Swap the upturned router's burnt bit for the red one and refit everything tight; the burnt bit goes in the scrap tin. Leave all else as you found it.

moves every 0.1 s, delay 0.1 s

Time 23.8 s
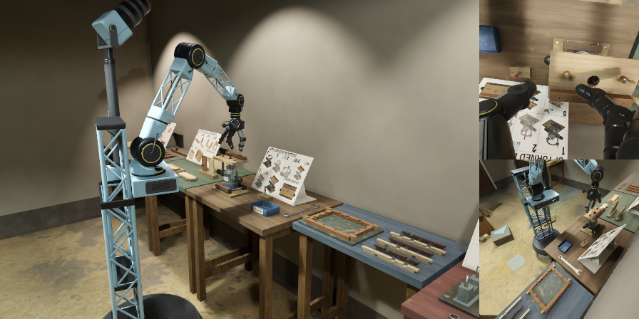C514 R494604766500600499437501578060t500452676i530625657m500536678r470625657e442476682

R484506533500494500500t500512500m500495500
R484506534500494500500t500504500m500499500
R484507534500494500500t500506498i500497502m500488497r500497502
R483507534501493500500t500503499i500501500m500499500r500501500
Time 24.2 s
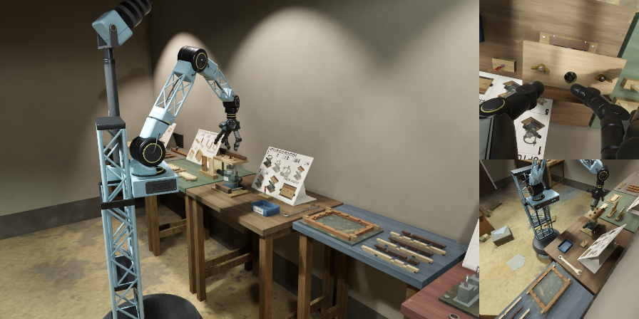C514 R487607781500600499430501572038t500466676i530625657m500527678r470625657e444480690

R485506530501494500500i500501499m500500501r500501499
R491503519t500507499i500498502m500494498r500498502
Rt500500501i500501500m500502500r500501500
Rt500499500m500502500
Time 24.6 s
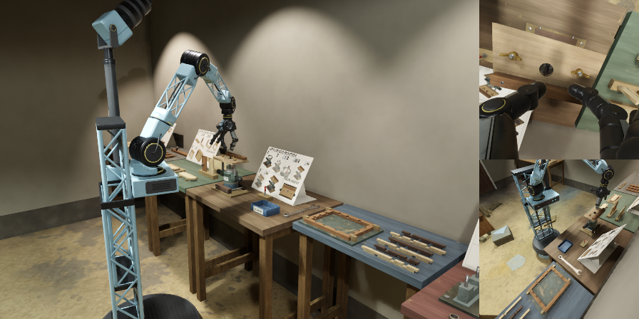C514 R481609792500600500425500566032t500468675i530624657m500524678r470624657e445484697

Rt500500501m500506502
R500500499500499500500m500503501
R489503501500493500500
R473508502500483500500
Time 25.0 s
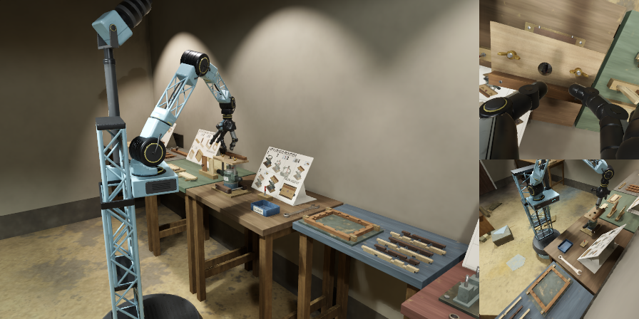C514 R481609793500600500425500566032t500470676i530625657m500526678r470625657e445484697

R460513503500475500500
R457515503500473500500
R467518503500479500500
R481523502500488500500
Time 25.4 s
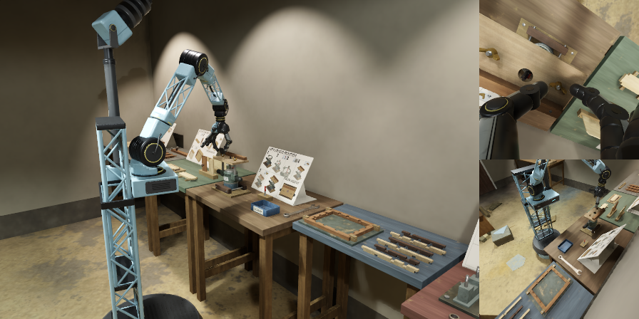C514 R470612793501600500411501546032t500471676i530625657m500526678r470625657e444483698

R499520500
R514510500
R522501504
R521499512
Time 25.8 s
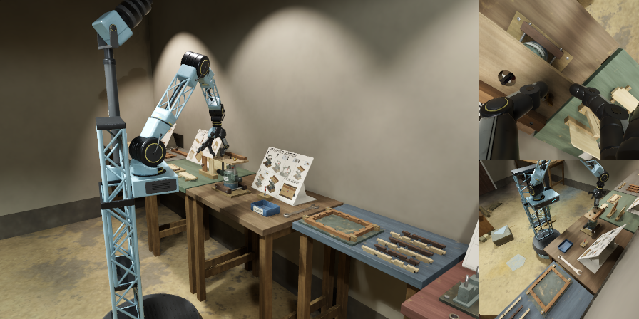C514 R464620794501600500405501532032t500471676i530625657m500526678r470625657e445486700

R514500521t500499500
R504500526
R491500524t500499500
R482499519501499500500
